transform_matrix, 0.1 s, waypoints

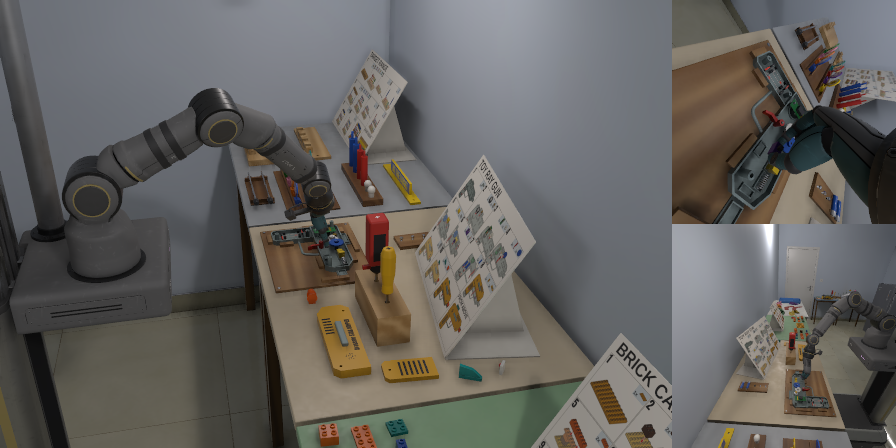R 540 211 60, 23 -16 -96, 5 99 -16, 6, tips 13 26 104, 13 52 106, 5 37 53. Base. Camera 246 -1281 901, 19 87 -46, 98 -21 -1
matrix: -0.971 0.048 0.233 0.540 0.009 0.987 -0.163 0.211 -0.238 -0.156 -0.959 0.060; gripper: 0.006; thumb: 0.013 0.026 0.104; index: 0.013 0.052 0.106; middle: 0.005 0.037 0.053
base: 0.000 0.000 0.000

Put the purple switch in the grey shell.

matrix: -0.971 0.027 0.237 0.540 -0.011 0.987 -0.159 0.213 -0.238 -0.157 -0.958 0.060; gripper: 0.000; thumb: 0.014 0.034 0.102; index: 0.014 0.045 0.103
base: -0.001 0.000 0.000
